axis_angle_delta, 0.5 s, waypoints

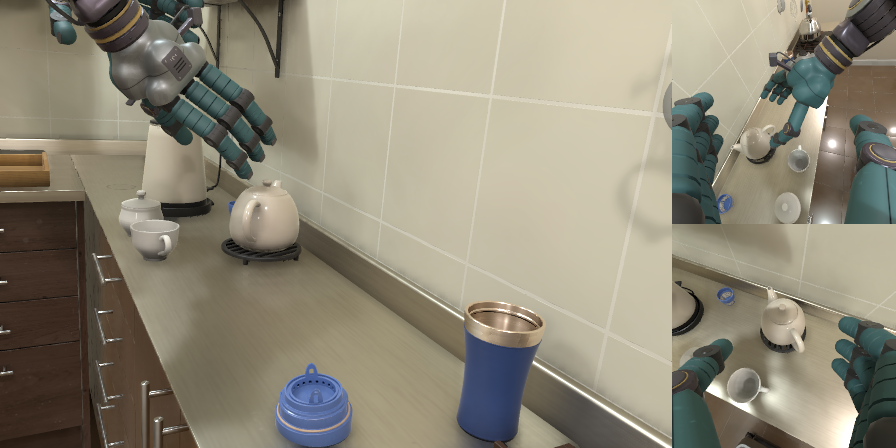R 808 131 1133, 66 29 -69, 39 -92 -1, 162, tips 0 -96 232, 37 93 235, 0 94 234, -37 94 234. L 692 262 1316, 36 -82 -45, -93 -30 -20, 202, tips 0 120 232, 37 -117 234, 0 -117 234, -37 -117 234. Camera 519 -858 1266, 46 85 -25, 88 -46 8

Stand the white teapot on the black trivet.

done
